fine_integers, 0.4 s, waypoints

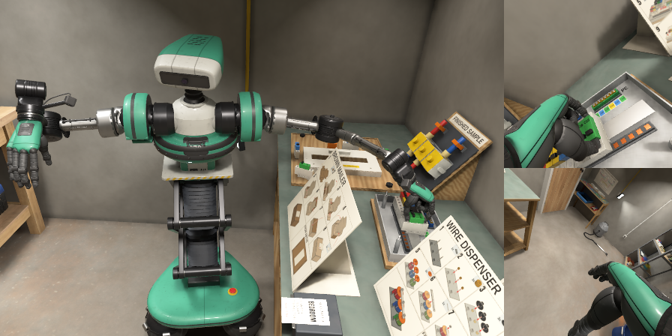R 430 -408 310, 0 0 -100, 100 0 0, 96, tips 15 -12 123, 21 106 124, 4 106 125, -13 107 122, -28 104 102. L 441 722 94, 2 0 -100, -27 -96 -1, 25, tips 16 -20 124, 15 -74 125, 7 -45 63, -11 -43 56, -22 -42 51. Base. Camera 1358 45 826, -86 12 -49, 12 99 3
43011,-40752,30977,-22213,-22213,-12,9600,1496,-1205,12306,2111,10565,12424,396,10633,12532,-1254,10668,12163,-2813,10436,10223,44102,72215,9352,-31067,4286,-374,2471,1569,-1957,12432,1545,-7360,12520,667,-4497,6255,-1055,-4312,5591,-2221,-4206,5108,0,0,0

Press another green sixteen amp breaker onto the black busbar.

43051,-40681,30980,-22215,-22215,-1,9600,1492,-1200,12307,2112,10562,12425,393,10631,12533,-1256,10666,12164,-2815,10434,10224,44115,72191,7603,-31082,4287,-331,945,1735,-4445,11738,1798,-5068,11915,668,-4453,6274,-1026,-4270,5587,-2164,-4167,5111,-1,3,-3
